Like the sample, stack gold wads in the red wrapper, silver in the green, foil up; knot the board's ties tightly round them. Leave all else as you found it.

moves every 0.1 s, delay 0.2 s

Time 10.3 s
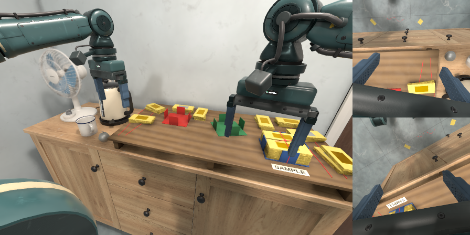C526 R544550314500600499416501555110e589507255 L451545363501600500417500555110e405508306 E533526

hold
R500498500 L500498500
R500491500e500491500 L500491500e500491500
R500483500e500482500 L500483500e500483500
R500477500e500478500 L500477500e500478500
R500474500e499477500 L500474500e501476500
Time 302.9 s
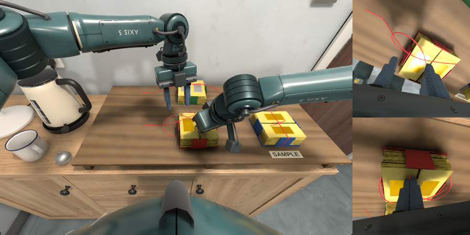C545 R522595327483591537409499459000e605529295 L503580341508599486595497530050e435522309 E500545

L482503501508536502500
L482504500505536501500
L482506500502536500500
L481508500500536500500e482504496
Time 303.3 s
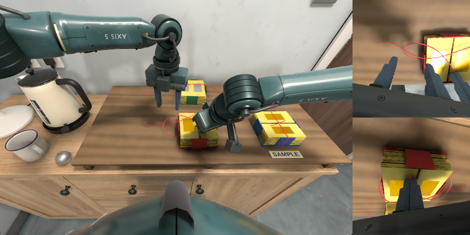C545 R522595327483591537409499459000e605529295 L494581341500600499595500470050e428521308 E500545

L482509500499537500500
L482510501500537500500
L482511501500536500500
L482511501499536500500
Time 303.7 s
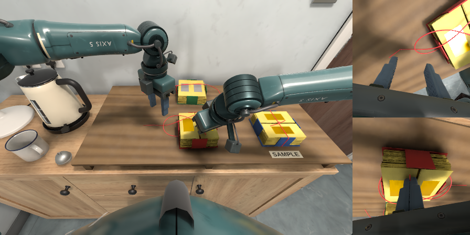C545 R522595327483591537409499459000e605529295 L487584341500600500570500429050e421523307 E500545

L483510500499536500500
L484510501500534500500
L488508501500525500500
L495503500500512500500
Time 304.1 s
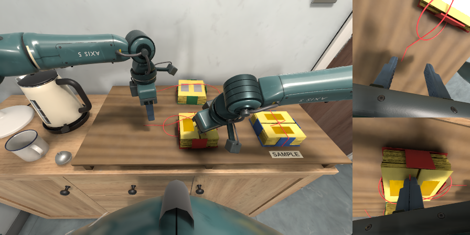C545 R522595327483591537409499459000e605529295 L479589342500600500523500403050e414528305 E500545

L499500500
hold
hold
L499513503500498500472
L499526505500497501500
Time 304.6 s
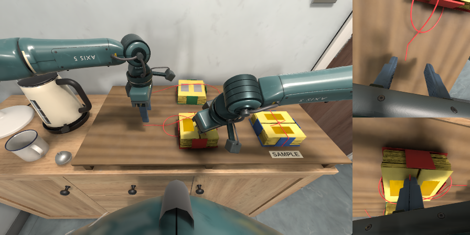C545 R522595327483591537409499459000e605529295 L476591342500600500500500400050e411529304 E500545

L499532506499496501500
L499531506500496500500
L500526503500497500500
L500520501500499500500e502506501
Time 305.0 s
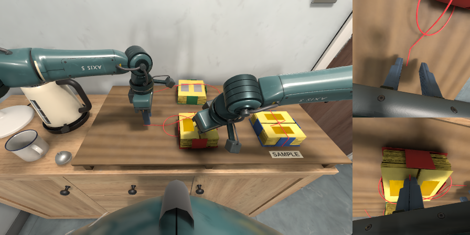C545 R522595327483591537409499459000e605529295 L476600344499600499504500400027e413534305 E500545

L500511500
L500506499500500500479
hold
hold
